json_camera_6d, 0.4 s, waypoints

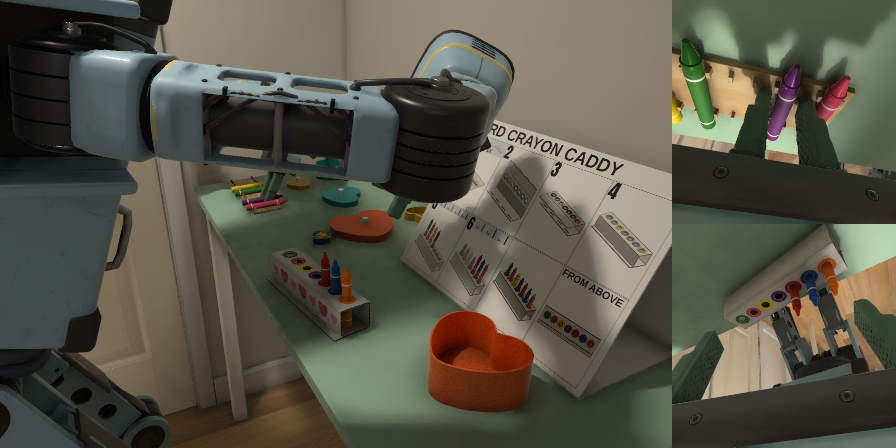R 79 -46 828, -45 83 33, 11 42 -90, 110. L -164 -69 1302, -37 90 22, 42 37 -83, 22. Base. Camera 500, -2 -91 -42
{"right": {"position": [0.079, -0.046, 0.828], "rotation": [0.888, 0.362, 0.283, 0.115, 0.421, -0.900], "gripper": 0.110}, "left": {"position": [-0.164, -0.069, 1.302], "rotation": [0.829, 0.216, 0.515, 0.418, 0.373, -0.828], "gripper": 0.022}, "base": [0.000, 0.000, 0.000]}

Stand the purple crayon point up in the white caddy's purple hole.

{"right": {"position": [0.080, -0.046, 0.829], "rotation": [0.888, 0.363, 0.283, 0.115, 0.421, -0.900], "gripper": 0.110}, "left": {"position": [-0.164, -0.068, 1.302], "rotation": [0.833, 0.209, 0.512, 0.418, 0.370, -0.830], "gripper": 0.010}, "base": [0.000, 0.000, 0.000]}
